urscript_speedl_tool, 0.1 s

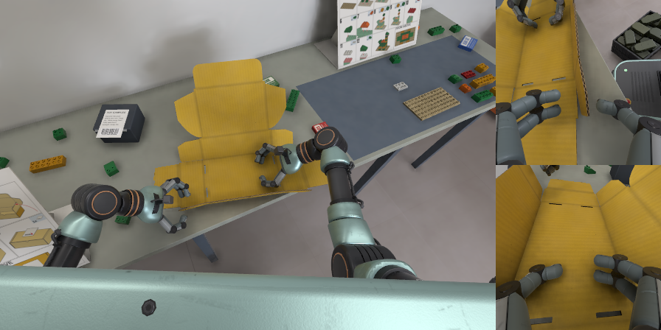R 34 672 373, -79 61 0, -13 -16 98, 40, tips 0 -29 130, 12 28 131, -12 28 131. L -170 644 243, 57 78 25, 4 28 -96, 46, tips 0 32 129, 12 -31 131, -12 -31 131. Base. Head 2 60. Camera 683, 0 86 50, 100 0 0

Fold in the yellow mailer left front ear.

speedl(in_tool([0.000, 0.000, 0.000, 0.00, 0.00, 0.00]), a=5) # right
rq_move(174) # right
set_thumb([0.000, 0.000, 0.000]) # right
set_index([0.000, 0.000, 0.000]) # right
set_middle([0.000, 0.000, 0.000]) # right
speedl(in_tool([0.006, -0.052, 0.055, 0.00, 0.00, 0.00]), a=5) # left
rq_move(162) # left
set_thumb([0.000, 0.000, 0.000]) # left
set_index([0.000, 0.000, 0.000]) # left
set_middle([0.000, 0.000, 0.000]) # left
set_base([0.000, 0.000, 0.00])
set_head([0.00, 0.00])
